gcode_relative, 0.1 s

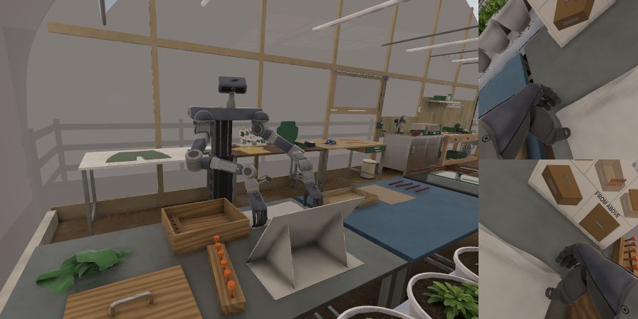R 608 -120 41, -17 0 -98, 98 0 -17, 55, tips 15 11 124, 21 82 125, 4 80 125, -13 83 122, -29 84 110. L 613 213 42, -17 1 -99, -99 2 17, 55, tips 15 -12 125, 21 -80 126, 4 -82 125, -13 -79 122, -29 -83 110. Base. Camera 1497 -720 589, -86 47 -23, 47 88 3

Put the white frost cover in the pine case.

T1 G91 G1 X-0.9 Y3.9 Z13.0 A0.0 B0.0 C2.8 S58.5
T1 M100 (middle) 0.4 -0.9 0.4
T2 G91 G1 X-5.1 Y-3.2 Z12.1 A-0.4 B-0.4 C-2.9 S58.9
